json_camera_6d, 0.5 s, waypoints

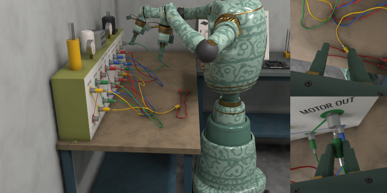R -82 -341 2238, -40 83 39, 11 -38 92, 17. L 72 -182 1652, -15 90 40, 12 -38 92, 34. Base. Camera 1586, -3 -92 -39
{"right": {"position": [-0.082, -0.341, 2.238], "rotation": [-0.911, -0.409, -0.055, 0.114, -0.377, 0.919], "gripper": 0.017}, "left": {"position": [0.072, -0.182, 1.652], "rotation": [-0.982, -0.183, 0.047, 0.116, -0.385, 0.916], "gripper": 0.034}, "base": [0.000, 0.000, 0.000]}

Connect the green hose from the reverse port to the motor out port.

{"right": {"position": [-0.097, -0.341, 2.240], "rotation": [-0.909, -0.415, -0.049, 0.122, -0.376, 0.918], "gripper": 0.000}, "left": {"position": [0.072, -0.182, 1.651], "rotation": [-0.982, -0.183, 0.047, 0.116, -0.385, 0.916], "gripper": 0.034}, "base": [0.000, 0.000, 0.000]}
